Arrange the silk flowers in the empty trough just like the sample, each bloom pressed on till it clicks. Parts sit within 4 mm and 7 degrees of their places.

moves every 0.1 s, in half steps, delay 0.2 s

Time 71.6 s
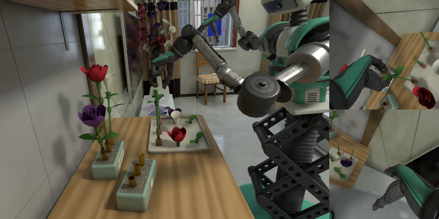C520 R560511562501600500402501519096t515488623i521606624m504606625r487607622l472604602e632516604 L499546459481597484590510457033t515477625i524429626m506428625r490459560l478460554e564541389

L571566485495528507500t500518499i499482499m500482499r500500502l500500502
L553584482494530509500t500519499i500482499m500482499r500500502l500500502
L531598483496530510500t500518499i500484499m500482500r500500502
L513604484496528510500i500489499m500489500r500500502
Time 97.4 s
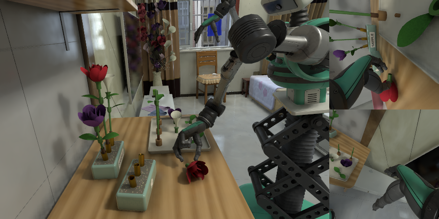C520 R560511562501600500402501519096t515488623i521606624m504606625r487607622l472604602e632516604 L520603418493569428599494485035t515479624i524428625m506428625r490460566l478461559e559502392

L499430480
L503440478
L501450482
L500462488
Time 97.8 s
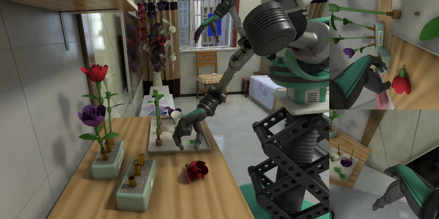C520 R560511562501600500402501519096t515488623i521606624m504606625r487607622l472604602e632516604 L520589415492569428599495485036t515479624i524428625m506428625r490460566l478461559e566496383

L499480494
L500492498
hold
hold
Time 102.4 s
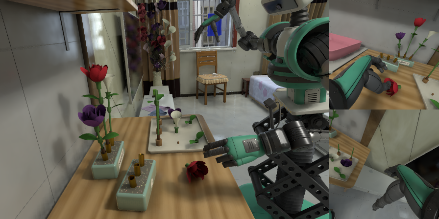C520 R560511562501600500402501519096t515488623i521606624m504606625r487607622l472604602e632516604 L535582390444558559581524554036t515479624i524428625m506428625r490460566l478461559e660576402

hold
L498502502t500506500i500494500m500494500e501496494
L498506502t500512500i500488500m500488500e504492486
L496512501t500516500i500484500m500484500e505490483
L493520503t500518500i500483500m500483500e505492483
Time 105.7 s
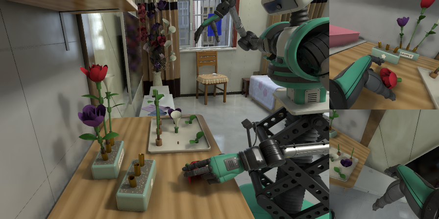C520 R560511562501600500402501519096t515488623i521606624m504606625r487607622l472604602e632516604 L526604399443560556579521557096t515511623i524395624m506395626r490460566l478461559e655577397

L485514516e488506502
L493508507e492502499
Le498500500
L500500500
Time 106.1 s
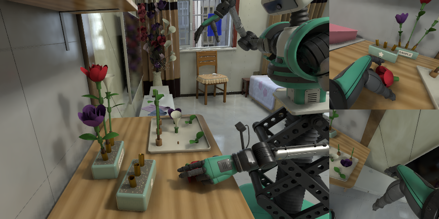C520 R560511562501600500402501519096t515488623i521606624m504606625r487607622l472604602e632516604 L522607402443560556579521557096t515511623i524395624m506395626r490460566l478461559e652579399

hold
Lt500498501i500503501m500502500
Lt500493501i500508501m500508500
Lt500489501i500512501m500511500
Lt500487501i500509500m500511500
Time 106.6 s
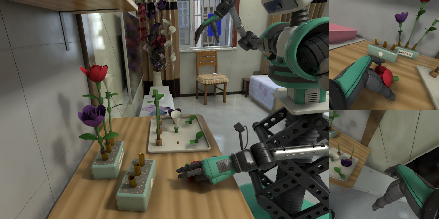C520 R560511562501600500402501519096t515488623i521606624m504606625r487607622l472604602e632516604 L522608403443560556579521557096t515510624i524398626m506397625r490460566l478461559e652579399

Li500505498m500512499
Lt500505500i500506499m500499500
Lt500507499i500498500m501500500
Lt500501499i500502500m500502500r500500499l501500499
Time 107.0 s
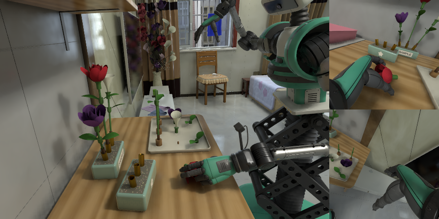C520 R560511562501600500402501519096t515488623i521606624m504606625r487607622l472604602e632516604 L522608403443560556579521557075t515498627i524408625m506408625r490460566l478461559e652579399

Lt500490501i500503500m500507500r500500497l501500497
Lt500500499i500500499m500502500r500500501l501500500
Lt500499499i500504500m500504500l500500501
Lt500496499i500505500m500505500r500500502
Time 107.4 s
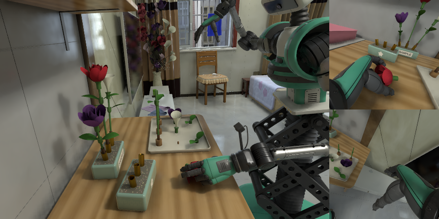C520 R560511562501600500402501519096t515488623i521606624m504606625r487607622l472604602e632516604 L522608403443560556579521557072t515498626i524412625m506411625r490460564l479461558e652579399

Lt500490500m500505500
Lt500499500i500501500m500501500
Lt500497500i500503500m500503500r500500499
Lt500494500i500505500m500506499r500500497l501500498
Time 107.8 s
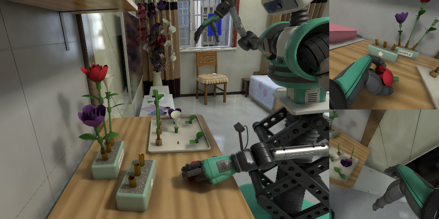C520 R560511562501600500402501519096t515488623i521606624m504606625r487607622l472604602e632516604 L522608403443560556579521557064t515494625i524416625m506414625r490460566l479461559e652579399

Lt500489500i500506500m500507499
Lr500500497l501500497
Lt500490499i500506499m500509499r500500497l501500497
Lt500493500i500504500m500508500r500500497
Lt500496500i500502500m500507500r500500497l500500498
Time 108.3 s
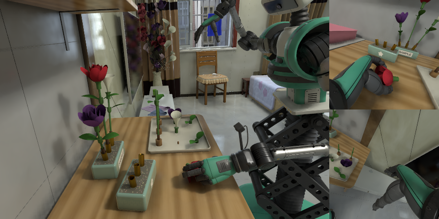C520 R560511562501600500402501519096t515488623i521606624m504606625r487607622l472604602e632516604 L522608403443560556579521557057t515491625i524422625m506416625r490460563l479461557e652579399

Ll500499498
Lt500490500i500502500m500508499r500499498
Lt500489500r500499498l500499498
Lt500487499i499503499m500510499r500499498
hold
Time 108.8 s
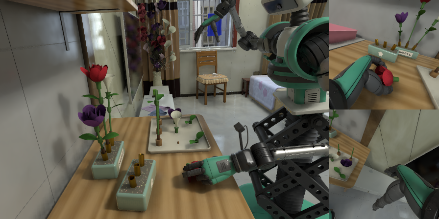C520 R560511562501600500402501519096t515488623i521606624m504606625r487607622l472604602e632516604 L522607403443560556579521557055t516491624i524425625m506418625r490459558l479460552e652579399

hold
L500480500r499499499l500499499
L500460500e502498498
L494442509498500500500e498500498
L489434520496500497500t499488500i500502500r500499499l500499499e488506500
L480424537491498493500e471514504
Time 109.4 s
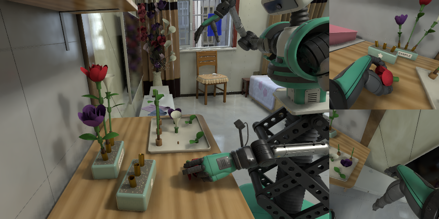C520 R560511562501600500402501519096t515488623i521606624m504606625r487607622l472604602e632516604 L522604403443560556579521558055t516491624i523425625m506418625r490459557l478459552e652579399

L472420546484496487500e450520506
L471426544477494482500e431526511
L476436539475494480500
L481444531475494480500
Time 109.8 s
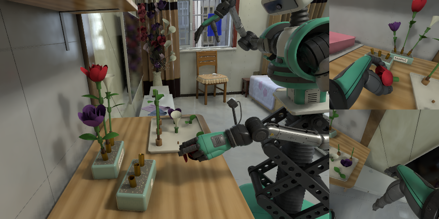C520 R560511562501600500402501519096t515488623i521606624m504606625r487607622l472604602e632516604 L518589409446566551579521557055t515491625i524425625m506418625r490458556l478458551e646581400

L482450525477496482500
L487462518482498487500
L492474513487498490500
L497486508
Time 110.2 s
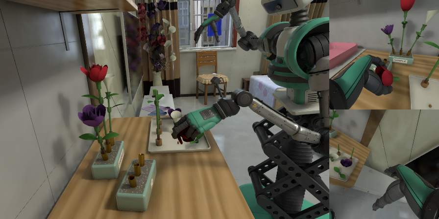C520 R560511562501600500402501519096t515488623i521606624m504606625r487607622l472604602e632516604 L513576416455582535580520557055t515491625i524425625m506418625r490458556l478458551e626585401

hold
L500500500
hold
hold
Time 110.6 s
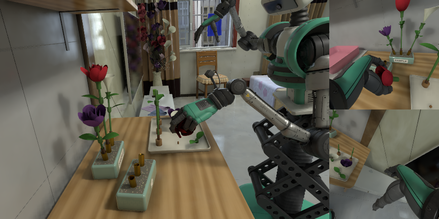C520 R560511562501600500402501519096t515488623i521606624m504606625r487607622l472604602e632516604 L513574418457585531580520556055t515491625i524425625m506418625r490458556l478458551e623585400

Le501488466
L500500498e501472431
Le497462415
Le495456416
Le492450420
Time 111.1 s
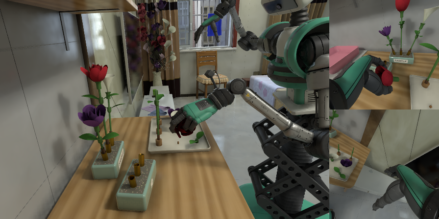C520 R560511562501600500402501519096t515488623i521606624m504606625r487607622l472604602e632516604 L513574417457585531580520556055t515491625i524425625m506418625r490458556l478458551e623583394

L500498500500498500500e491444426
Le489440429
L500500498500500500500e486436433
L500500498e484432437
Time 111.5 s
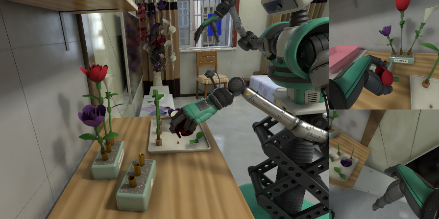C520 R560511562501600500402501519096t515488623i521606624m504606625r487607622l472604602e632516604 L513574417457585531580520557055t515491625i524425625m506418625r490458556l478458551e621573377

Le483428443
Le481428451
Lt501488499r500499500e487452470
hold
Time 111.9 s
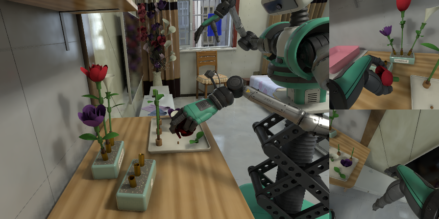C520 R560511562501600500402501519096t515488623i521606624m504606625r487607622l472604602e632516604 L513574417457585531580520557055t515491625i524425625m506418625r490458556l478458551e618559364

hold
hold
L492478515498500500500
L481458531496498497500
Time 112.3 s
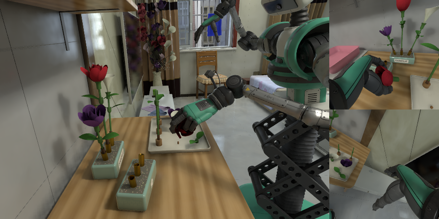C520 R560511562501600500402501519096t515488623i521606624m504606625r487607622l472604602e632516604 L513574417457585531580519557054t515491624i524425625m506418625r490457556l478458551e616552360

L476446539489496492500e412508529
L476446537480492485500
L478444537475492480500
L478442535473492480500
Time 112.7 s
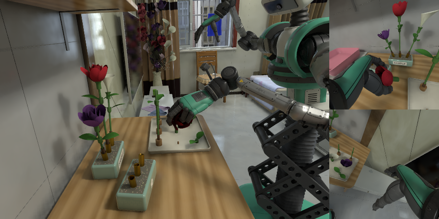C520 R560511562501600500402501519096t515488623i521606624m504606625r487607622l472604602e632516604 L510568422459587528580520557054t516491624i524425625m506418625r490457556l478458551e606553363

L478444537471490477500
L478446539471490477500e390470582
L479450543475494480500e401420547
L485462532480494485500e426376505
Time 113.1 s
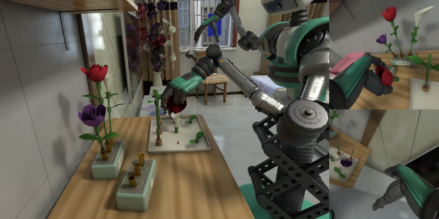C520 R560511562501600500402501519096t515488623i521606624m504606625r487607622l472604602e632516604 L505557429472596508579519559054t516491624i524425625m506418625r490457556l478458551e582554377

L487472516483492489500e451370492
L488476512487492490500e465386503
L487474520486494488500e466392521
L483470530480494483500e465382543
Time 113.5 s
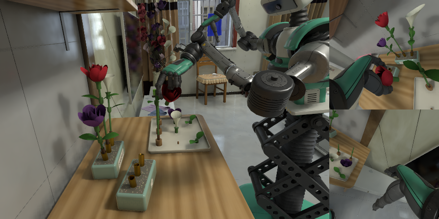C520 R560511562501600500402501519096t515488623i521606624m504606625r487607622l472604602e632516604 L502550436484598490578519560054t516491624i524425625m506418625r490457556l478458551e566533382

L478464535477492480500e465376569
L475458541473490480500t499488500e472384587
L475458545471490479500e477398608
L472456546471490477500e487416623
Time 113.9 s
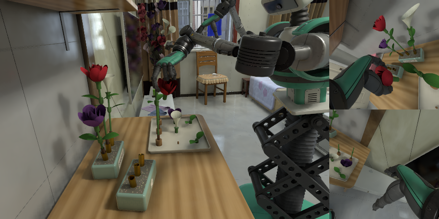C520 R560511562501600500402501519096t515488623i521606624m504606625r487607622l472604602e632516604 L499544440496597476577518561054t516491624i524425625m506418625r490457556l478458551e558509391

L470458548473490480500e496436629
L470460552478492484500e502460628
L471466554485494490500
L479484541493498495500
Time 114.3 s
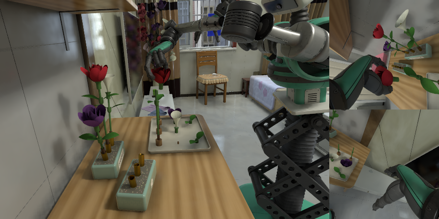C520 R560511562501600500402501519096t515488623i521606624m504606625r487607622l472604602e632516604 L494536449514589457575519563054t515491625i524425625m506418625r490457556l478458551e555492416

L488504524
L493508509
hold
hold
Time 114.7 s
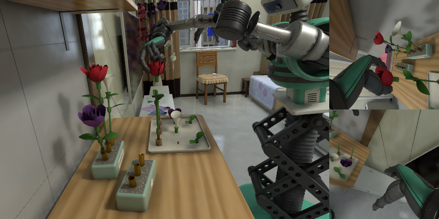C520 R560511563501600500402501519096t515488623i521606624m504606625r487607622l472604602e632516604 L490532458520585451575519564054t515491625i524425625m506418625r490457556l478458551e556491433

hold
hold
L500504500
L500508500498500500500
L498512500496500499500
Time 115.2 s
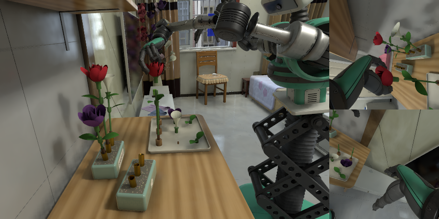C520 R560511562501600500402501519096t515488623i521606624m504606625r487607622l472604602e632516604 L489533458520585451575519563055t515491625i524425625m506418625r490457556l478458551e556492434

L498512500496500499500
L498512502494500499500
L498510502
L498510502496500501500
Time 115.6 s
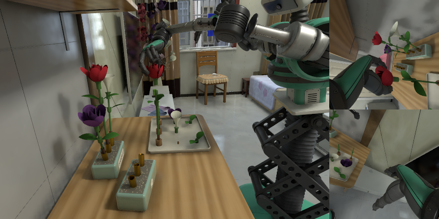C520 R560511562501600500402501519096t515488623i521606624m504606625r487607622l472604602e632516604 L489535458520584449575521563054t515491625i524425625m506418625r490457556l478458551e555494435

L498510500496500501500
L500510500
L500510500
L500510500
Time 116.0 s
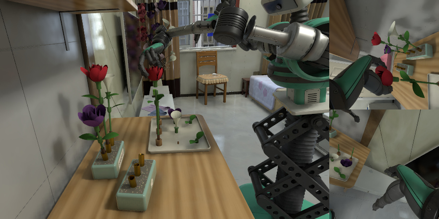C520 R560511562501600500402501519096t515488623i521606624m504606625r487607622l472604602e632516604 L488537458520582446575523562054t515491625i524425625m506418625r490457556l478458551e555495437

L500512500
L500512500
L500510498
L500510498
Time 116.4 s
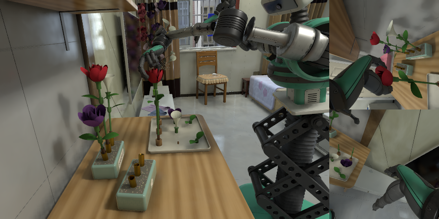C520 R560511562501600500402501519096t515488623i521606624m504606625r487607622l472604602e632516604 L488539458520582446575523562054t515491625i524425625m506418625r490457556l478458551e555496437

L500510500
L500510500
L500510500
L502512500
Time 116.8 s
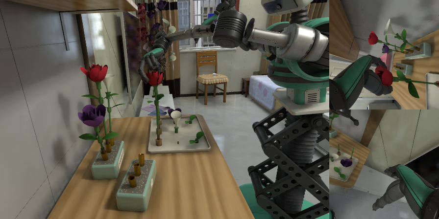C520 R560511562501600500402501519096t515488623i521606624m504606625r487607622l472604602e632516604 L488542458520582446575523562054t515491625i524425625m506418625r490457556l478458551e554498437

L500498500
hold
hold
hold
